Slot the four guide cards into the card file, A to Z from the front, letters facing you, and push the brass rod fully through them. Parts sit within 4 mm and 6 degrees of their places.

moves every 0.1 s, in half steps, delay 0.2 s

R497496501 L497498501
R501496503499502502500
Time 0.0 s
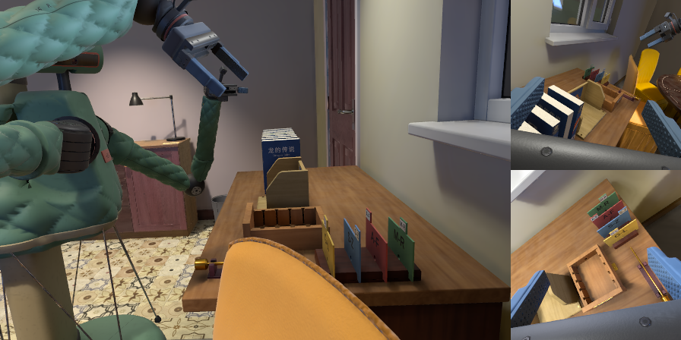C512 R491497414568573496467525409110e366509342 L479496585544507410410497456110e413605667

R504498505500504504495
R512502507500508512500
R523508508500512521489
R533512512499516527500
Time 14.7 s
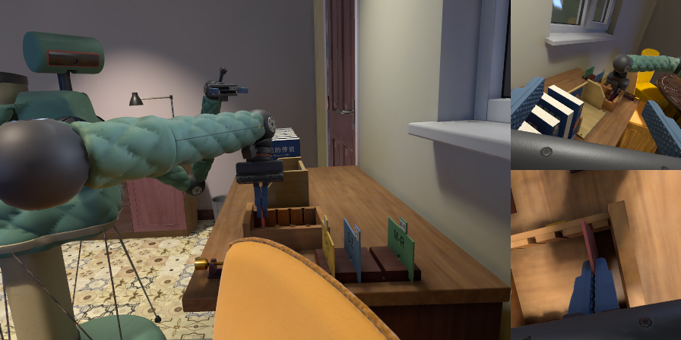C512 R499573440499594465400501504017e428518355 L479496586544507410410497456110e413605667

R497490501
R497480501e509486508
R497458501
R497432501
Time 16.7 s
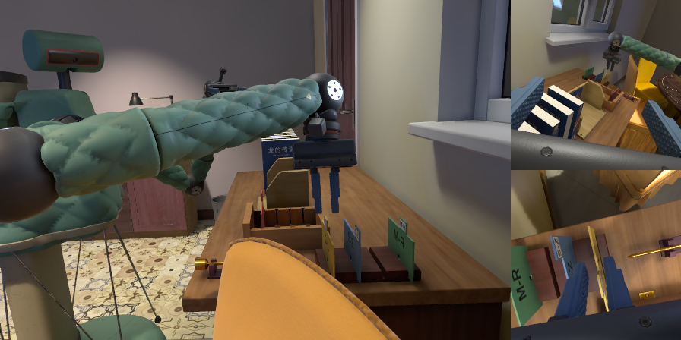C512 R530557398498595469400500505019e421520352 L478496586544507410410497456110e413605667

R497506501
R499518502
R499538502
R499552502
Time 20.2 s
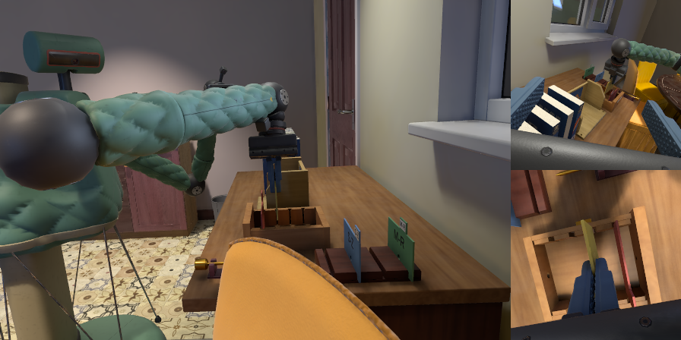C512 R508558440499595469400501504002e431513357 L479496585544507410410497456110e413605667

R498504503
R498512503
R497518501
R497522501499502502500
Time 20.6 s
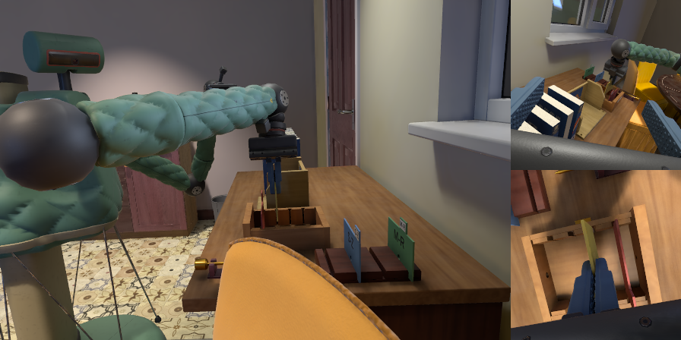C512 R508560440500595469400501504002e431513357 L479496586544507410410497456110e413605667

R497528501
R499532502500500500500
R497534501
R497534501
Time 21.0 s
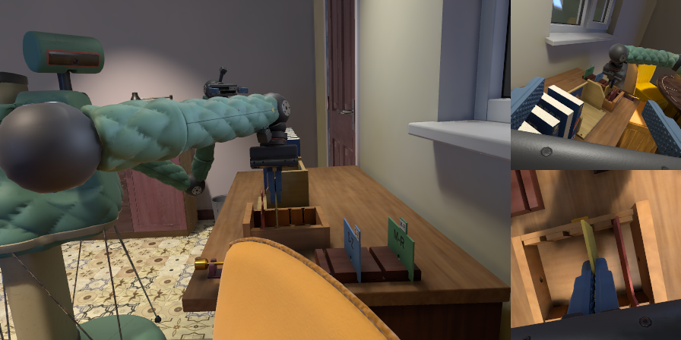C512 R508567440499595469400500504002e432514357 L479496586544507410410497456110e413605667

R497528501
R497518501
R497506501
hold
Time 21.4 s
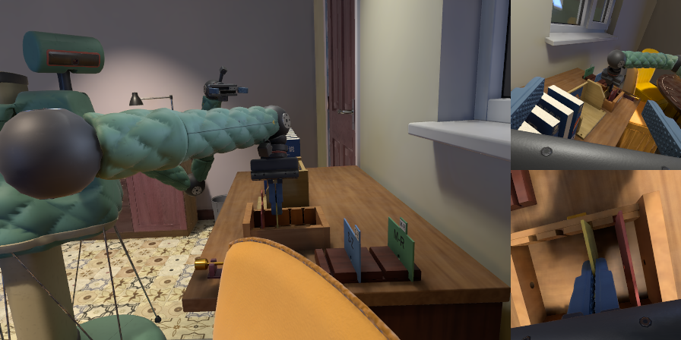C512 R508572440499595469400500504002e432516357 L479496585544507410410497456110e413605667

hold
R497498501500500500517
hold
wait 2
R497494501
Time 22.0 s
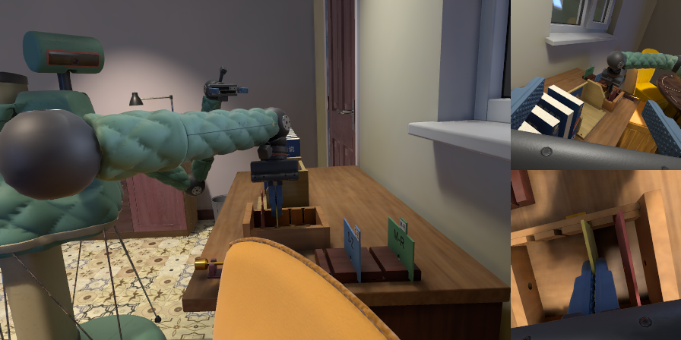C512 R508573440499595469400500504019e432516357 L479496586544507410410497456110e413605667

R499482502
R499466502
R496438502e508480507
R501416498498500499500e508474507
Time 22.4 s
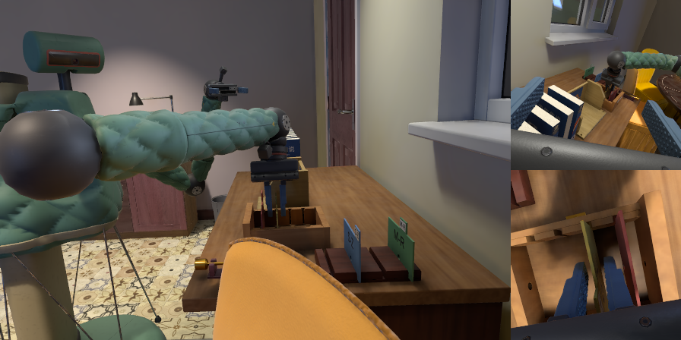C512 R508570440499595469400500504019e432515357 L479496585544507410410497456110e413605667

R526416478e509476508
R555440456497500501500e515482511
R577466438497500501500e518486513
R585488431496500500500e522486515
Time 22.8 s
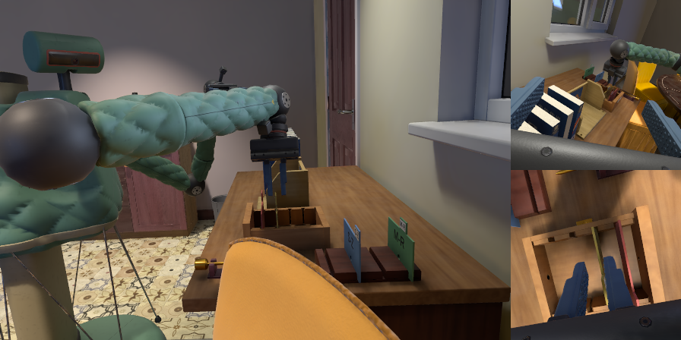C512 R514555436499595468400500504019e432512358 L478496586544507410410497456110e413605667

R586500430
R585502431497500498500
R585504431497500498500
R587504428496500500500
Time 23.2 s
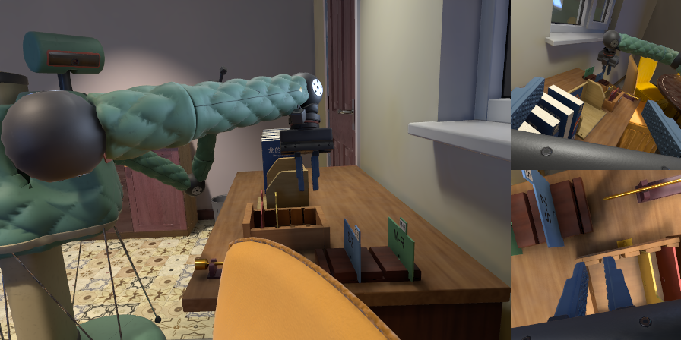C512 R532555421498594466400500504019e435510360 L479496585544507410410497456110e413605667

R587504428496500500500e538480526
R588504430e542476531
R584502433497500498500e543476534
R572504442497500498500
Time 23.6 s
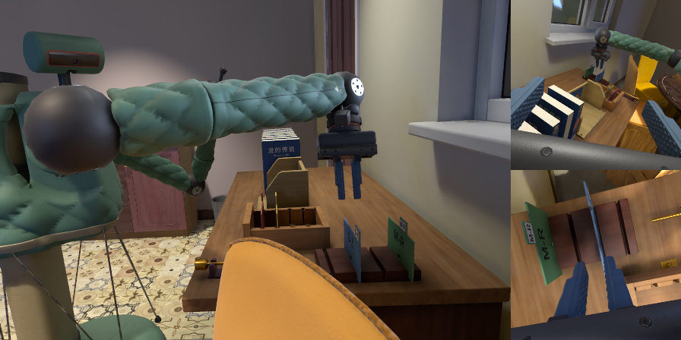C512 R548556408498594465400499505019e441507364 L479496585544507410410497456110e413605667

R555500456497500498500
R535500471
R515498486
hold
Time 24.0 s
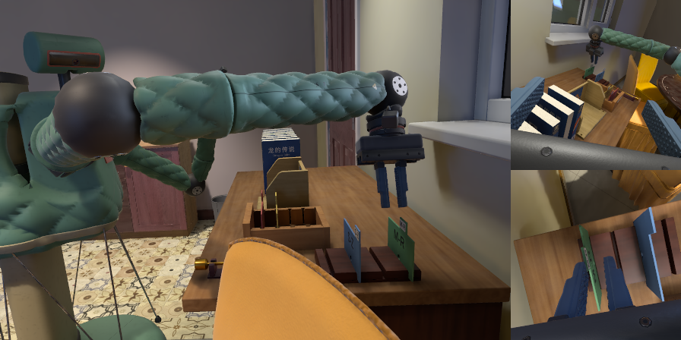C512 R563557396498593463400499505019e446505368 L479496585544507410410497456110e413605667

hold
hold
R497506501
R497518501
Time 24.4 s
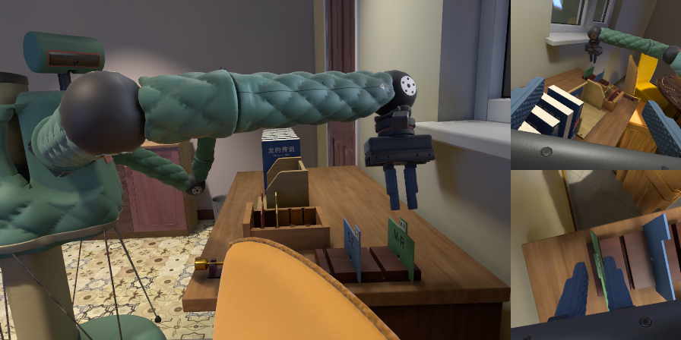C512 R563557396498593463400500505019e446505368 L478496585544507410410497456110e413605667

R497540501
R496554502498498499500
R496558502e514512508
R497550501e513504510
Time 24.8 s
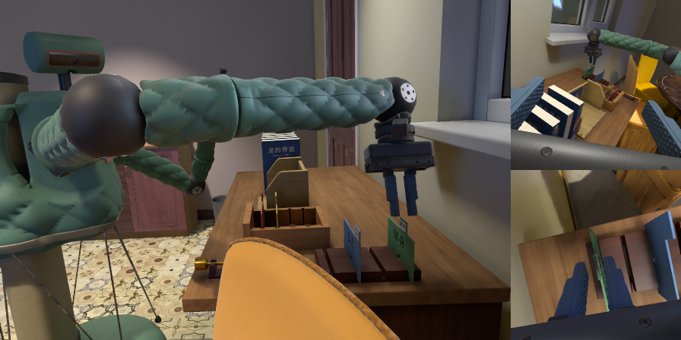C512 R563565396498593463400500504019e447507368 L479496586544507410410497456110e413605667

R497530501
R499516502
R499504502
hold
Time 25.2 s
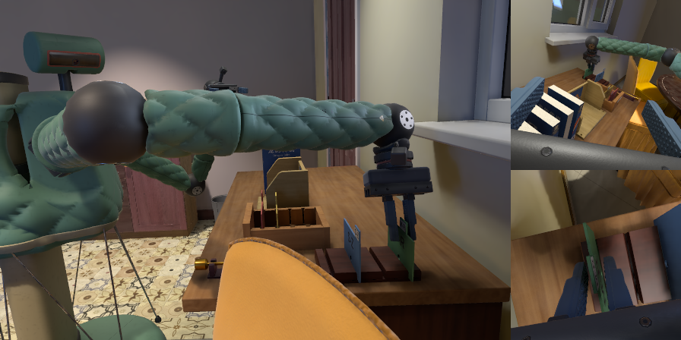C512 R563573396499593462400500504019e447508368 L479496586544507410410497456110e414605667

hold
R496496502501500498481
hold
R497496501500500500500
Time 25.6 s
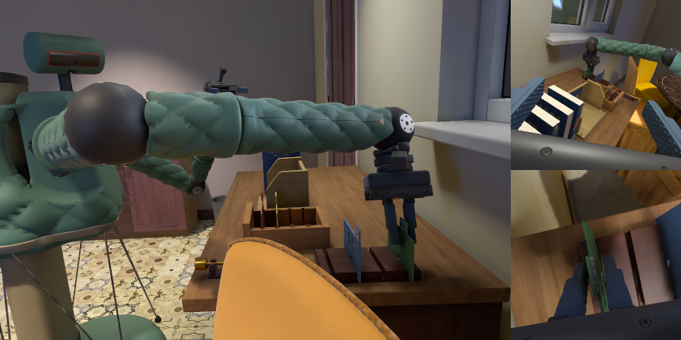C512 R563574396499593463400501504013e447508368 L479496586544507410410497456110e414605667

hold
hold
hold
R497482501
R497466501
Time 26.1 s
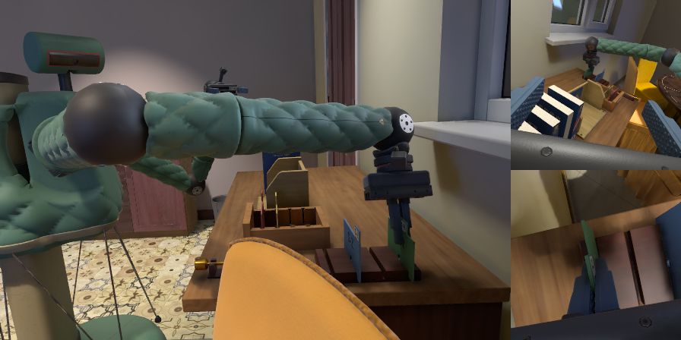C512 R563574396499593463400500504002e447508368 L479496586544507410410497456110e414605667

R494440503
R488418509
R472412525e501482503
R452422544e492482498
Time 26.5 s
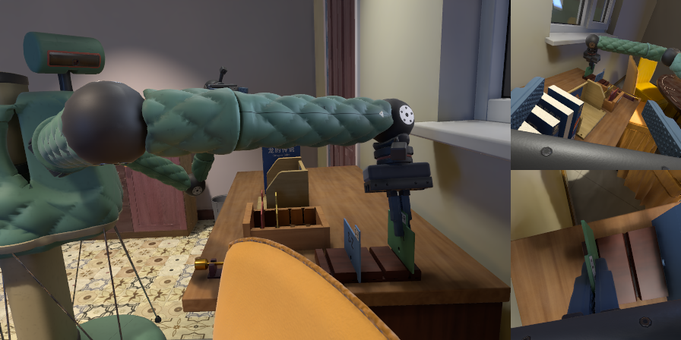C512 R563566396499593463400500504002e446507367 L479496585544507410410497456110e414605667

R434444559e488490493
R424466569e485502489
R419484573e487504490
R416494574e491506492
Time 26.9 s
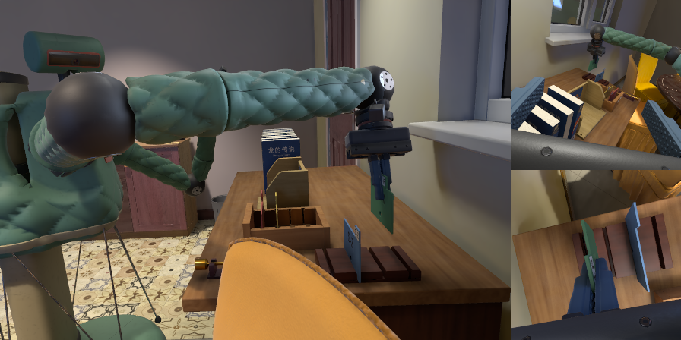C512 R553552406500593462400501504002e441506364 L478496586544507410410497456110e413605667

R415498576e497502498
R414500578e497500498
R415502576
R418506575
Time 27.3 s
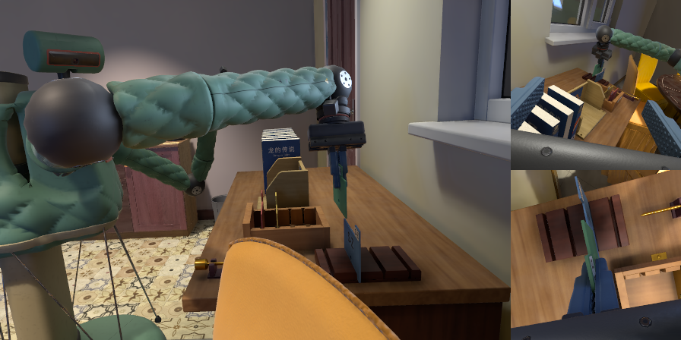C512 R536551421500593462400501504002e438507362 L479496585544507410410497456110e413605667

R424516569
R433526561
R458528538
R477528519e509498505
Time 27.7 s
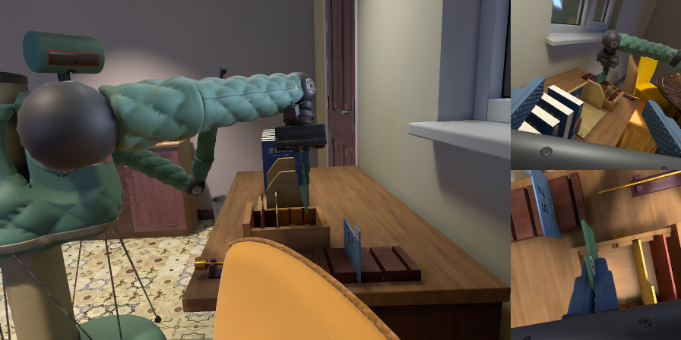C512 R520553435499593462400501504002e437508361 L478496586544507410410497456110e413605667

R492516507e509492508
hold
hold
hold
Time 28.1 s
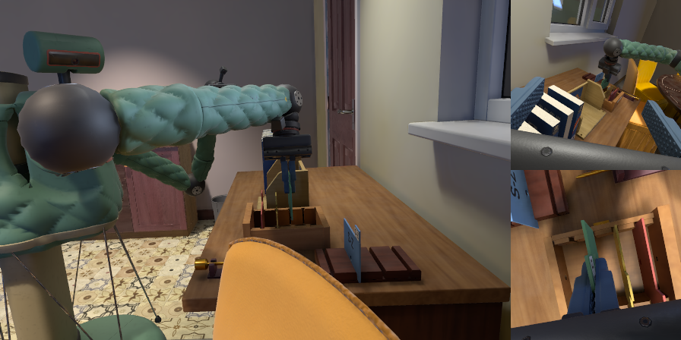C512 R516559439499593462400500504002e437508361 L479496585544507410410497456110e413605667

R499502502
R501510503
R501518503
R498522503
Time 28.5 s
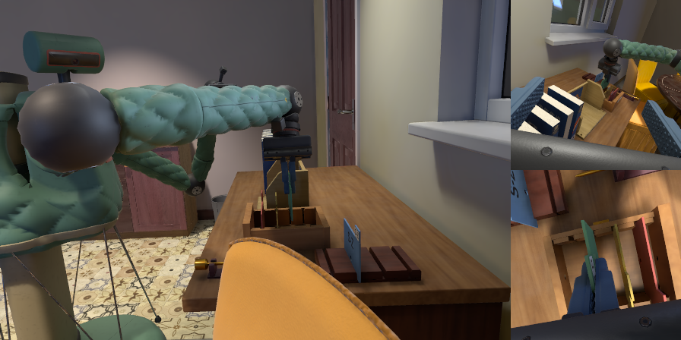C512 R516560439499593463400500504002e437508362 L478496586544507410410497456110e413605667

R497526501
R497530501
R497534501501500498500
R497534501
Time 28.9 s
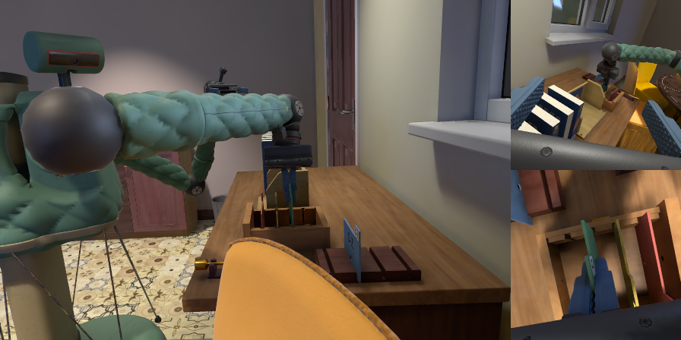C512 R517566439499593462400500504002e438510362 L479496586544507410410497456110e413605667

R497526501
R499516502
hold
hold
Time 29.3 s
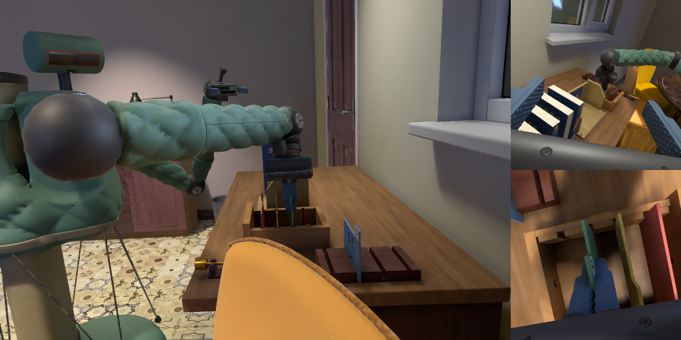C512 R517572439499593463400501504002e438512361 L479496585544507410410497456110e413605667

R497496501
hold
R497496501500500500517
hold
hold
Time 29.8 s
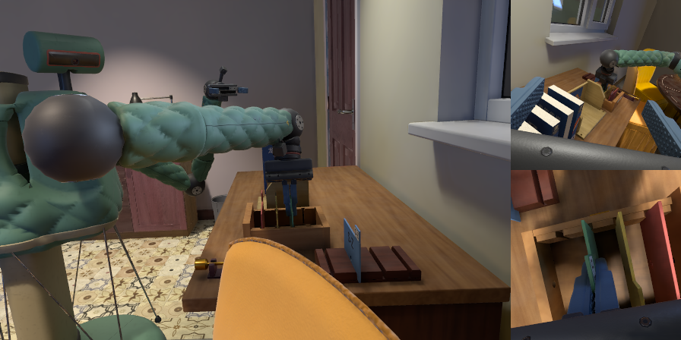C512 R517573439499593463400501504002e438512361 L479496586544507410410497456110e413605667

hold
R497494501
R497486501
R497472501
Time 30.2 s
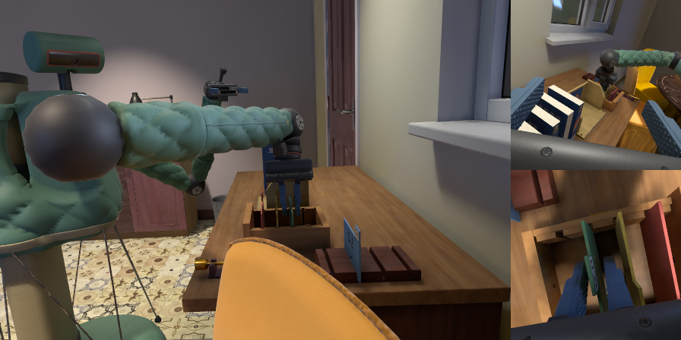C512 R517573439499593463400500504019e438512361 L479496586544507410410497456110e413605667

R499448502
R500430500e507476508
R508422482
R521430459503500499500
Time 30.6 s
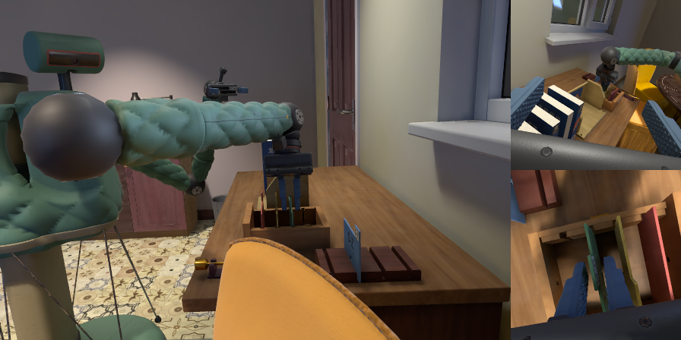C512 R517565439499593463400501504019e438510361 L479496585544507410410497456110e413605667

R534456436
R545482422
R550498413500500500500
R549504415502500501500e493506496
